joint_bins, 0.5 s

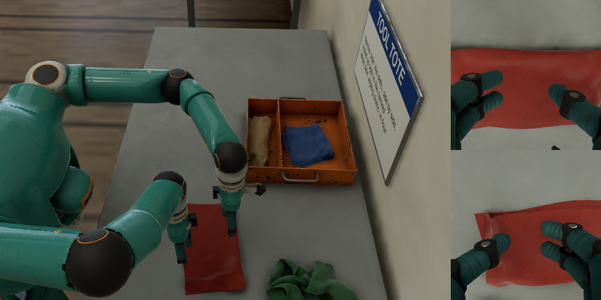R joints 127 52 -108 118 98 -61 -10, 417 -83 80, 7 -1 -100, -11 99 -2, 28, tips 0 -23 145, 12 23 146, -12 22 147. L joints 102 31 -69 77 -93 93 -18, 529 -4 94, 0 -1 -100, 8 -100 1, 44, tips 0 31 145, 12 -30 147, -12 -30 147. Torso joints 439. Base. Camera 535 -664 1022, -2 70 -71, 100 3 0

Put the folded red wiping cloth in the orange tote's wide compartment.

135 100 131 128 113 132 165 58 128 128 128 128 128 128 128 128 128 127 123 126 121 127 126 130 88 128 128 128 128 128 128 128 128 128 129 128 128 128
